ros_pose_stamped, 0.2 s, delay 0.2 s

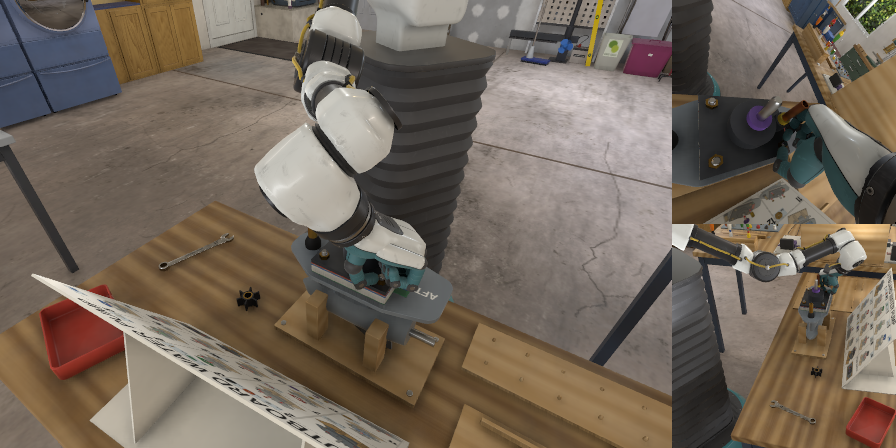R 511 -397 192, 0 0 -100, 13 99 0, 3, tips 18 34 105, 19 60 108, 7 43 71, -9 40 64, -22 39 57. Base. Camera 797 -609 562, -71 35 -61, 44 90 1
pose: {position: {x: 0.5114, y: -0.3971, z: 0.1921}, orientation: {x: -0.067, y: -0.998, z: -0.001, w: 0.001}}
gripper: {position: 0.0030}
thumb: {thumb_x: 0.0182, thumb_y: 0.0337, thumb_z: 0.1052}
index: {index_x: 0.0191, index_y: 0.0601, index_z: 0.1076}
middle: {middle_x: 0.0066, middle_y: 0.0433, middle_z: 0.0713}
ring: {ring_x: -0.0095, ring_y: 0.0403, ring_z: 0.0635}
little: {little_x: -0.0218, little_y: 0.0393, little_z: 0.0574}
base: {forward: 0.0000, left: 0.0000, turn_left: 0.000}

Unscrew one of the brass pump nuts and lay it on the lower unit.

pose: {position: {x: 0.5094, y: -0.4003, z: 0.1916}, orientation: {x: -0.380, y: -0.925, z: 0.003, w: 0.000}}
gripper: {position: 0.0070}
thumb: {thumb_x: 0.0182, thumb_y: 0.0310, thumb_z: 0.1063}
index: {index_x: 0.0181, index_y: 0.0632, index_z: 0.1076}
middle: {middle_x: 0.0066, middle_y: 0.0434, middle_z: 0.0736}
ring: {ring_x: -0.0095, ring_y: 0.0403, ring_z: 0.0639}
little: {little_x: -0.0216, little_y: 0.0393, little_z: 0.0578}
